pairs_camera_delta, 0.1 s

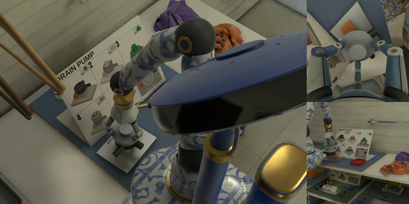R -94 93 1449, -1 59 80, -24 78 -58, 69, tips 0 -43 147, 37 21 147, -37 21 146. Base. Camera 1355, 2 -59 -80

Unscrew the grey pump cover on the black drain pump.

position x=+0 y=+0 z=-1 rotation rx=-0.4 ry=+16.0 rz=+21.7 grip=+1 thumb thumb_x=+0 thumb_y=+0 thumb_z=+0 index index_x=+0 index_y=+0 index_z=+0 middle middle_x=+0 middle_y=+0 middle_z=+0
